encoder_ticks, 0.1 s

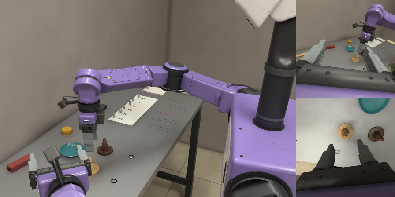R joints 95 31 94 85 53 119 0, 552 -121 115, 0 0 -100, 23 -97 0, 56. L joints 146 79 32 129 32 -10 68, 512 147 252, 60 -80 -7, -80 -60 0, 94. Torso joints 665. Camera 173 667 683, 21 -88 -43, -97 -25 3
3125,2404,3114,3011,2653,3401,2052,56,3713,2942,2414,3518,2415,1934,2821,94,665

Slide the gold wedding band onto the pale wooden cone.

3192,2390,3107,2980,2673,3457,2009,56,3713,2942,2414,3518,2415,1934,2822,94,665
